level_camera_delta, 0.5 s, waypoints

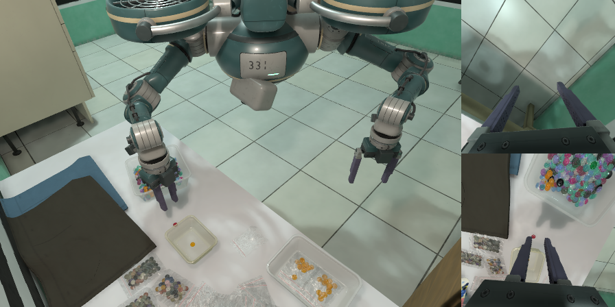R -196 614 489, 1 100 0, 65 -1 76, 26. L 356 636 566, 0 100 0, 100 0 -4, 80. Camera 692, -4 68 74, 100 5 0

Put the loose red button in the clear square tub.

R507534479500502501500 L500500501500500500500
